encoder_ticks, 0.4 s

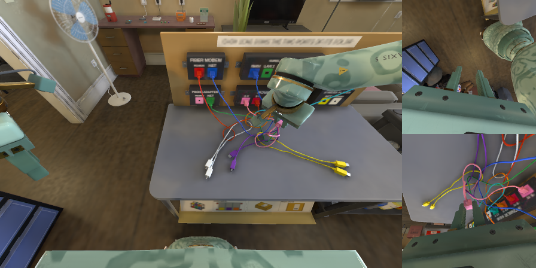R joints 127 41 -123 123 -134 104 -84, 467 -260 148, 29 -38 -88, 78 63 -1, 16. L joints 145 75 -113 140 -110 135 -21, 272 317 233, -17 12 -98, -58 -81 0, 34. Torso joints 307. Base. Head 0 51. Camera 154 0 476, 63 0 -78, 0 -100 0
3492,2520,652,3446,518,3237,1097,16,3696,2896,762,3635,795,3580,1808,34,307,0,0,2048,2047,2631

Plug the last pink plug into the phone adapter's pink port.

3435,2373,732,3438,489,3188,1093,0,3696,2897,762,3636,794,3580,1808,34,307,0,0,2048,2049,2630
